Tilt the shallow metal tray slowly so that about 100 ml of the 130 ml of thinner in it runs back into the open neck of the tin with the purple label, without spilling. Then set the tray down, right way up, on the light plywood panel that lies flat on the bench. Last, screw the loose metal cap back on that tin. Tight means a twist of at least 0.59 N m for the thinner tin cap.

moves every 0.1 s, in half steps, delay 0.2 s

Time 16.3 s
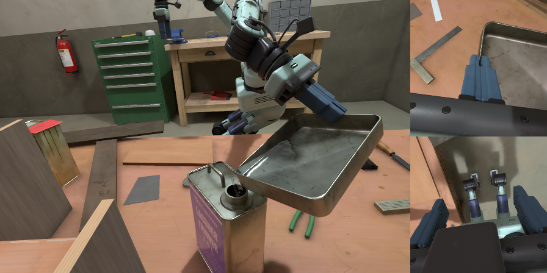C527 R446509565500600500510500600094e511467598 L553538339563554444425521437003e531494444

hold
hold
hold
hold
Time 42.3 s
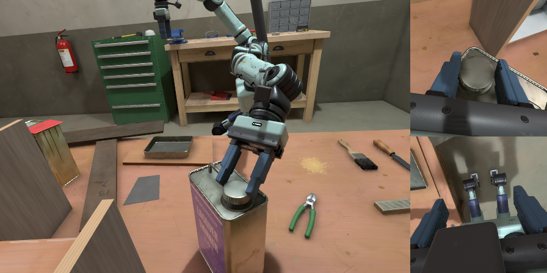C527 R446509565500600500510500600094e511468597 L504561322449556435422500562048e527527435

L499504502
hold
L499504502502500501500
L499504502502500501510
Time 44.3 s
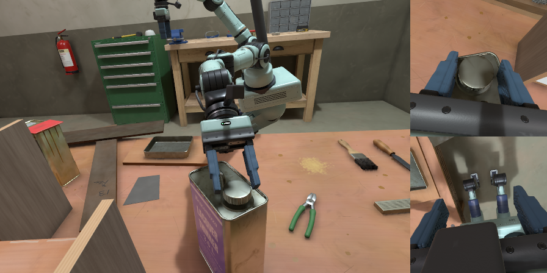C527 R446509565500600500510500600094e511468597 L505561322510557419401500488053e508531444

L502502501500496500490
L500502500500502500490
L498502499500514500500
L498502499502526501500
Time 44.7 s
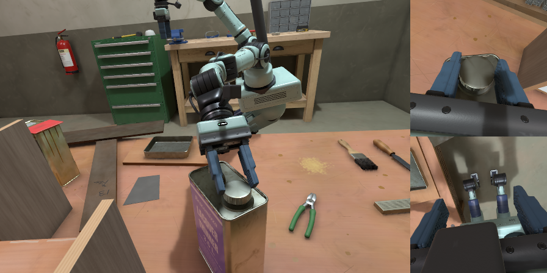C527 R446509565500600500510500600094e511468597 L506561322516556419402500481048e510532443

L498504499501536502500
L498504499500544500500e489468509
L498504501500548500500
L498504501500552500500
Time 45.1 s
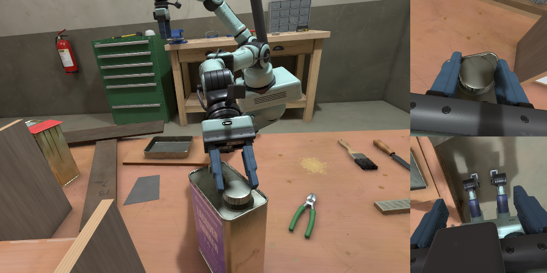C527 R446509565500600500510500600094e511468597 L506561322507557418400500492048e508530444

L498506501502556501500
L496506501502560501500
L496506501502562501500
L495506503500562500500
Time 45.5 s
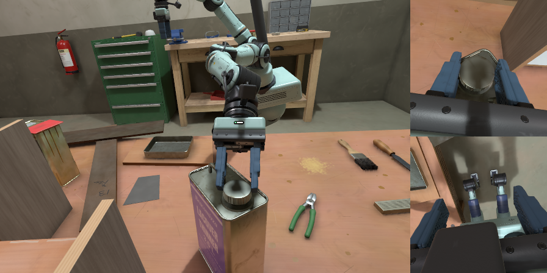C527 R446509565500600500510500600094e511468597 L505561322483557419402500520048e509524444

L495506503500560500500
L497506503500550500500
L498506501502532501500
L499506502502516501500
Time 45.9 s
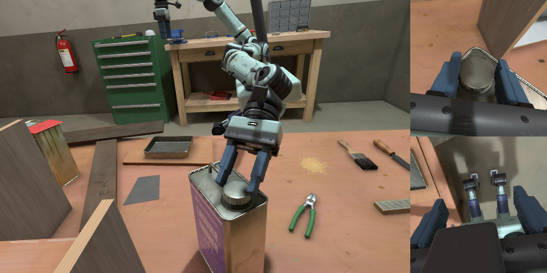C527 R446509565500600500510500600094e511468597 L504561322455556431417500555048e521524438

hold
hold
hold
L500506500502500501510
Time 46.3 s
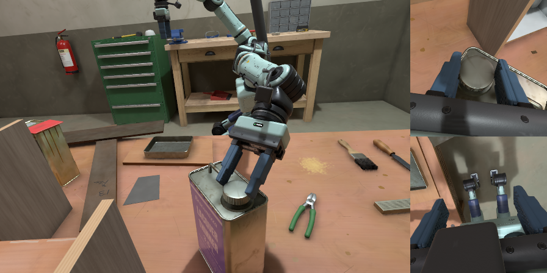C527 R446509565500600500510500600094e511468597 L504561322448556436423500563048e530527435

L500506500502500501508
L500502500
hold
L502498501500494500500
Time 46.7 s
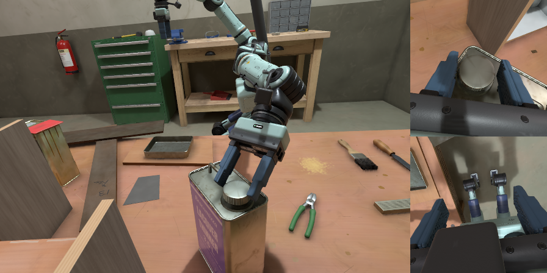C527 R446509565500600500510500600094e511468597 L504562322448556436423500564056e530527434

L501498498500474500500
L503498497500454500500e404486537
L502496499500434500500
L506496500501424498500
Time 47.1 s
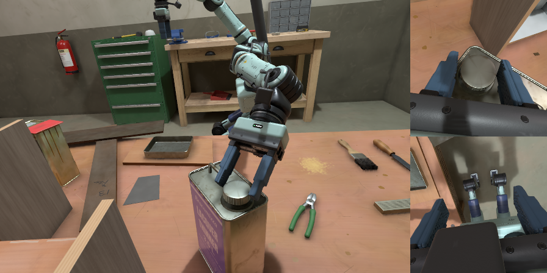C527 R446509565500600500510500600094e511468597 L504561322452556433418500558056e527526435

L504498499500424500500
L506496500498428499500
L504498499498434499500
L502496499498440499500
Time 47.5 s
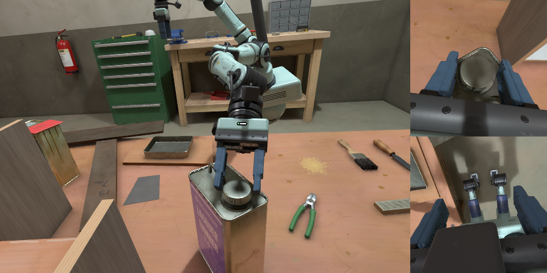C527 R446509565500600500510500600094e511467598 L505562322482558420402499521056e511525443

L501498498498450499500
L502500501498458499460
L504502501498472499460
L502502501498486499460
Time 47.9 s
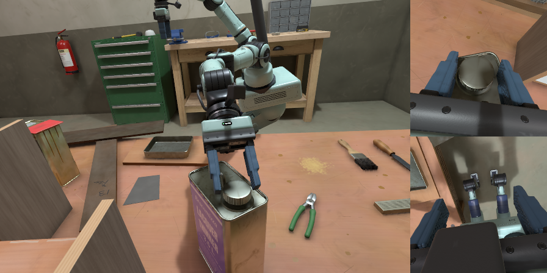C527 R446509565500600500510500600094e511467598 L505561322509557418401500489056e508530444

L500502500500496500490
L500502500500502500490
L500502500500512500490
L498502499500522500500
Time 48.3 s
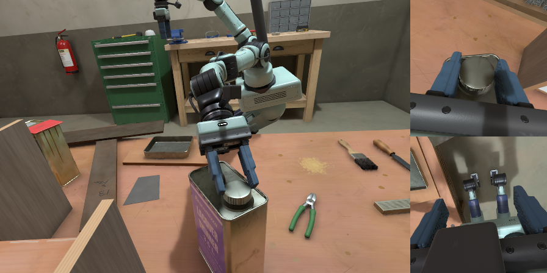C527 R446509565500600500510500600094e511467598 L506561322516557419402500480048e511532443

L498502499500534500500
L498504501500542500500
L498504501500548500500
L498504501502552501500
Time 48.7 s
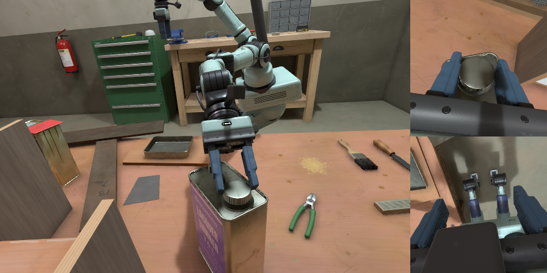C527 R446509565500600500510500600094e511467598 L505561322505557418400500494048e508530444

L496506501502556501500
L496506501502558501500
L496506501502562501500
L495506503500562500500
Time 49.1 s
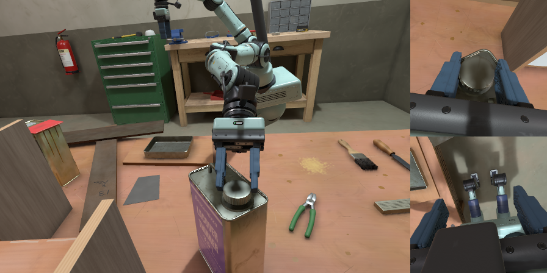C527 R446509565500600500510500600094e511467598 L505561322481556420403500523048e509523444

L495506503500560500500
L497506503500554500500
L498506501502536501500
L499506502502520501500
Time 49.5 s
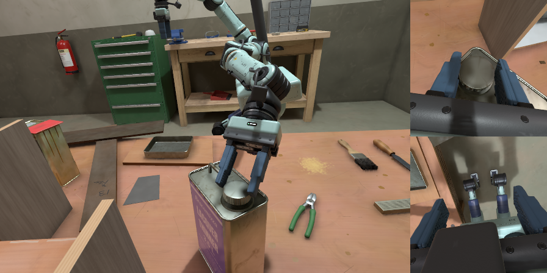C527 R446509565500600500510500600094e511467598 L504561322456556430416500554048e520523438

hold
hold
hold
L500506500502500501510
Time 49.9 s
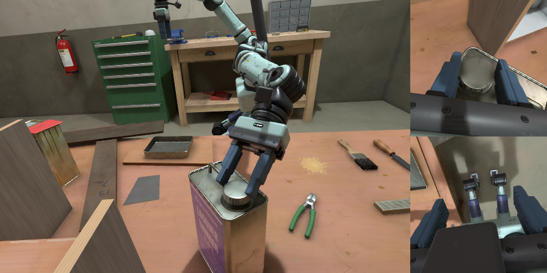C527 R446509565500600500510500600094e511467598 L504561322448556436423500563048e530526434

L500506500502500501508
hold
L502500501
hold
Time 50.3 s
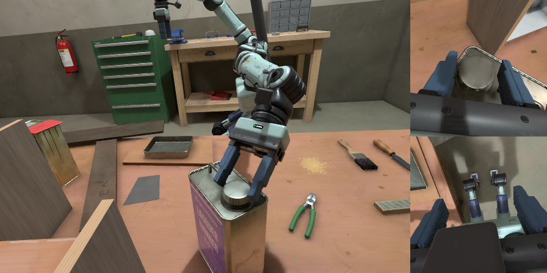C527 R446509565500600500510500600094e511467598 L504562322447556436423500564056e531526434

L500498500500488500500
L501498498500468500500
L501496498501446498500e395478541
L504498499501430498500
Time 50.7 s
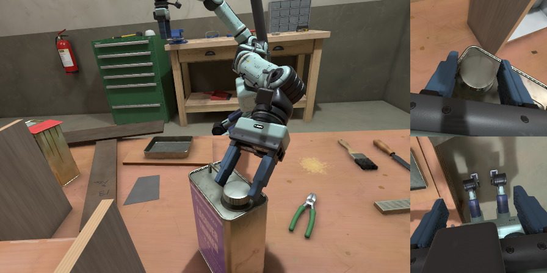C527 R446509565500600500510500600094e511467598 L504562322448556436422500563056e530526435

L506496500501424498500
L509496498498424499500
L507496498498430499500
L504496499498436499500
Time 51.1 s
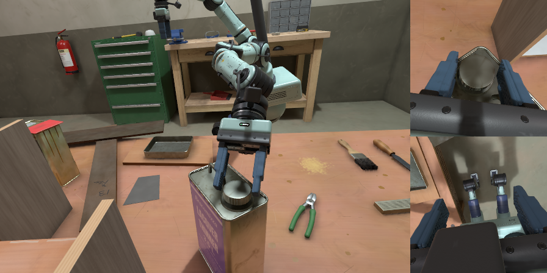C527 R446509565500600500510500600094e511467598 L505562322477558422404500528056e513523441

L502498499498444499500
L502498499498452499500
L504500499498462499460
L504502501498476499460
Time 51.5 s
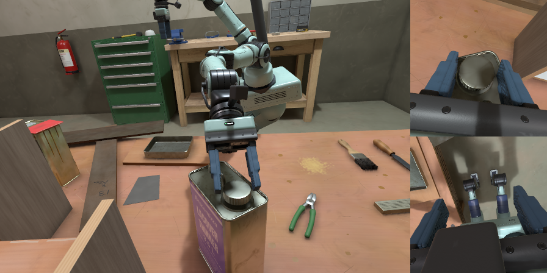C527 R446509565500600500510500600094e511467598 L505561322505557418400500494056e508528445

L502502501498488499490
L500502500500496500490
L500502500500504500490
L498502499500514500500
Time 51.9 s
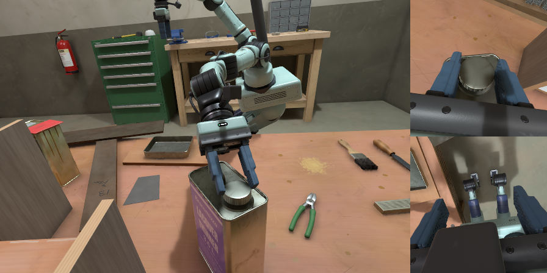C527 R446509565500600500510500600094e511467598 L506561322516557419402500480048e510531443

L498502499500526500500
L498504501500538500500
L498504501500544500500
L498504501500550500500
